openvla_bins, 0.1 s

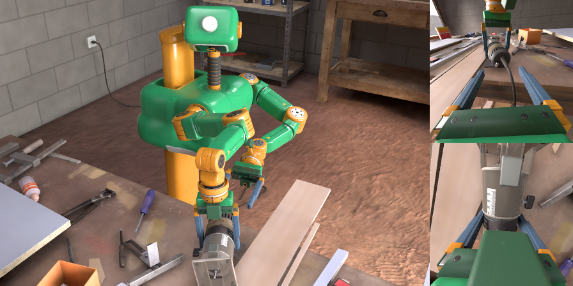R 12 242 1088, 9 90 43, -99 4 13, 72. L 51 153 1215, -35 58 -73, -93 -19 30, 80. Camera 772, -1 -87 -49

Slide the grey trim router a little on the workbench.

128 128 128 128 129 127 101 128 128 128 128 128 128 255
